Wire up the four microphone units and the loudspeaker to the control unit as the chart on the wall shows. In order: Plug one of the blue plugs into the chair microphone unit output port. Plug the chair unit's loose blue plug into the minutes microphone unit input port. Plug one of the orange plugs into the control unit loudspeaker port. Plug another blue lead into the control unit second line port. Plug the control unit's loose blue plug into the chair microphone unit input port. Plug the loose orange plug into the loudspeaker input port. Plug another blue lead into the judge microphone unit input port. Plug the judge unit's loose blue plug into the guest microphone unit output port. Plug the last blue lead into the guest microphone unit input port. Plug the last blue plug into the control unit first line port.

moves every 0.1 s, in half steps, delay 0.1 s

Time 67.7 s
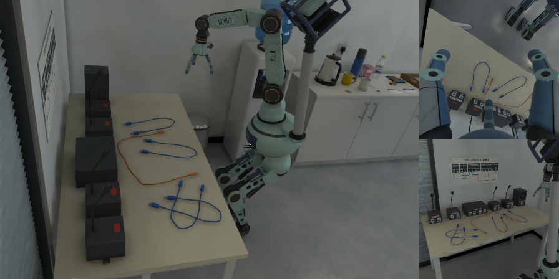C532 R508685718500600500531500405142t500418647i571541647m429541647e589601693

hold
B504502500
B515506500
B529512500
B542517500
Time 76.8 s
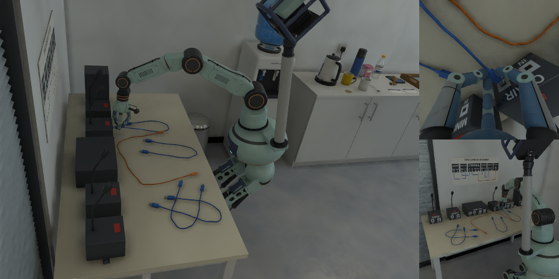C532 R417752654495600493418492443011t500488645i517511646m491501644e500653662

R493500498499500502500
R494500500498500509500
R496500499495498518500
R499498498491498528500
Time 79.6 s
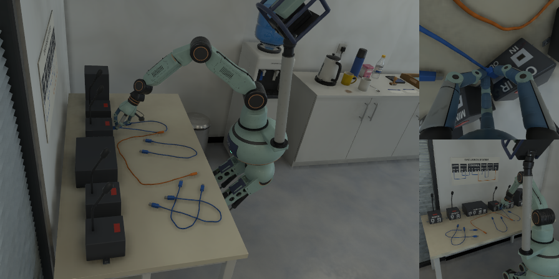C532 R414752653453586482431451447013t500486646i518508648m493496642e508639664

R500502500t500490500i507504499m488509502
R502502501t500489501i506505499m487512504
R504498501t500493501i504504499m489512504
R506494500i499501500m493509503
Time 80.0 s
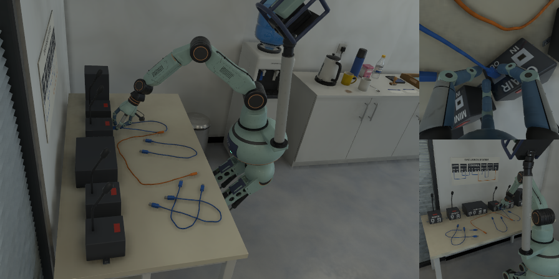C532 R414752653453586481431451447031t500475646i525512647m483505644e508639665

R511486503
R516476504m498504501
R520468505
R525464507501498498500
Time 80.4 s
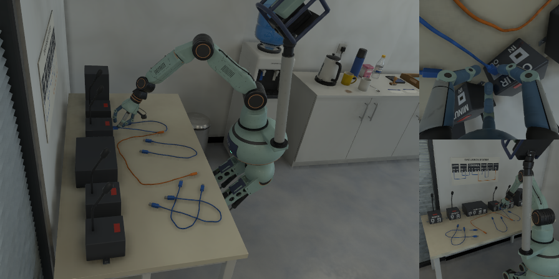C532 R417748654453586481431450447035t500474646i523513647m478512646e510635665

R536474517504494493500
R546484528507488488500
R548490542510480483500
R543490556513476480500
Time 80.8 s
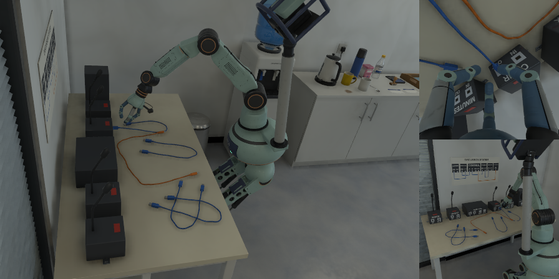C532 R425742659460590481432457441036t500474646i523513647m478513647e516629667

R526498567514476477500
R508508577518474476500
R495528570519474478500
R492544552517478480500
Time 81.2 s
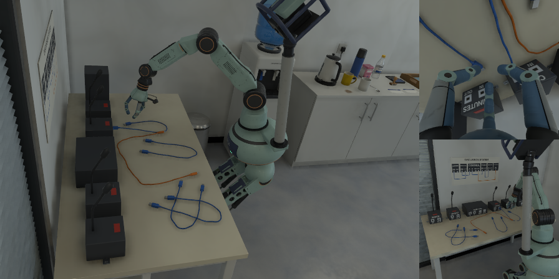C532 R431743674478597486440475424036t500474646i523513647m478513647e515629672

R494546535513484486500
R496540522510490491500
R499526511505494496500
R499510502
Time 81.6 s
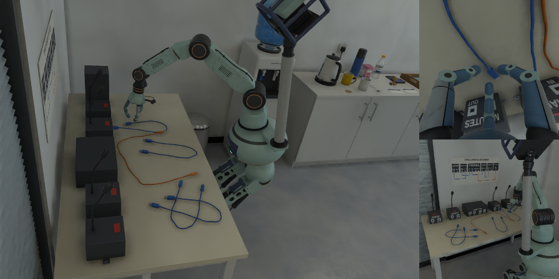C532 R430753681489599492447487416036t500474646i523513647m478513647e507639675

hold
hold
hold
R488506495501500498500t500502499i497499499m503498499
R475514493503502497500t500507498i491495497m509495497
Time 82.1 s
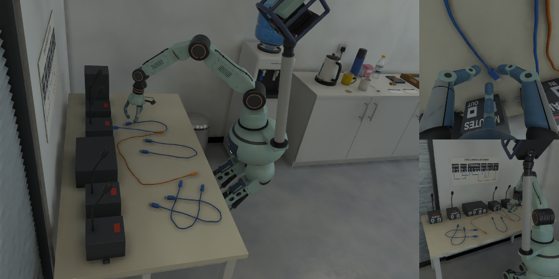C532 R430753681489599492447487416036t500474646i523513647m478513647e507640675

R471520492505502496500t500502500i496498499m503498499
R477524492503502495500t500507498i491495496m508495496
R486522496t500500501i499500500m501499500
R491520498t500502501i499500502m500500502
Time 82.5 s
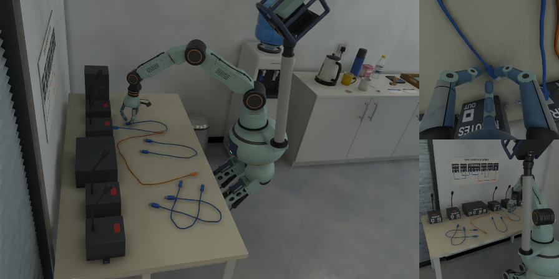C532 R425757679492600495446491416023t500479645i517509645m484509645e502647674

R496514499t500501502m499501503
R498514501t500503501i505504503m501500502
Rt500504501m503498501
R499516502502500499500t500500499m504497500
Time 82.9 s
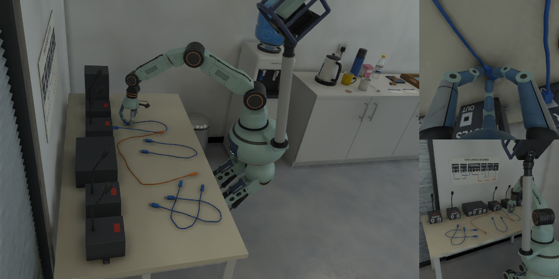C532 R424759679492600494446491416020t500481647i514507644m484509646e501650674

R498512501t500499500m505497500
R499508498m505497499
Rm505497500
Rt500498501m503499500
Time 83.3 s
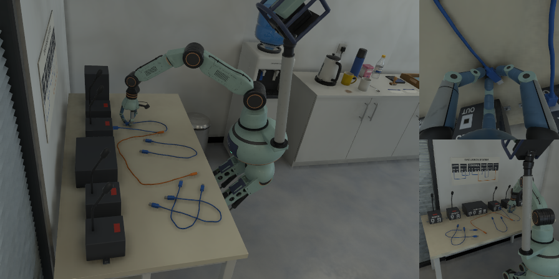C532 R423760679493600495446492416019t500484646i520511646m488507647e501650674

Rt500503499i493496497m507496496
Rt500509496i486492493m513493491
Rt500513494i480489490m518490487
R499502498m516493489
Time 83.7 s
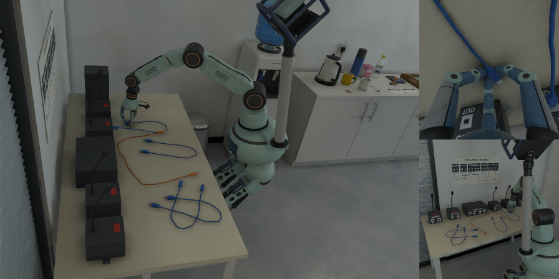C532 R423761679493600495446492416014t500486645i519510646m492503645e501650674

R500498500m514497492
R500496500i483488490m513499493
R500488500i483486490
R500482500m514500494
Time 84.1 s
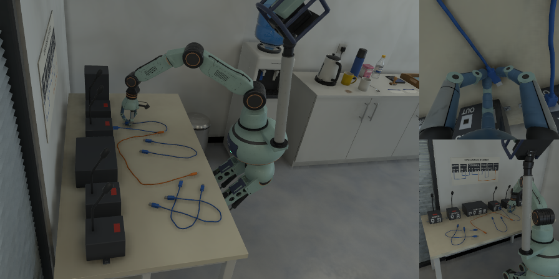C532 R423761679493600495446492416010t500488644i517512646m494499643e501650674

R500478500
R500476500m514501493
R500478500i483485489m514502493
R500484500
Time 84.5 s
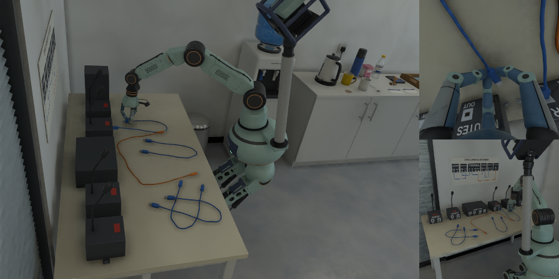C532 R423757679492600495446492416010t500488644i518511646m494499644e502648673

hold
R500498500i484486490m514503494
hold
hold
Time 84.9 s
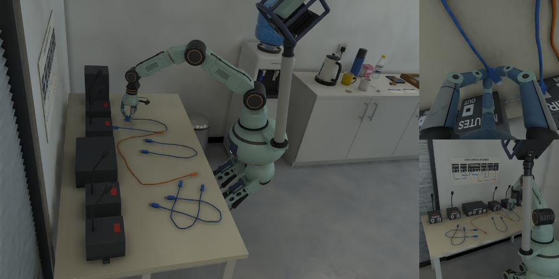C532 R423754679492600495446492416010t500488644i518510646m494500644e503647673

hold
hold
R498484507500506500500i482487489m514503494
R494470516498514499500
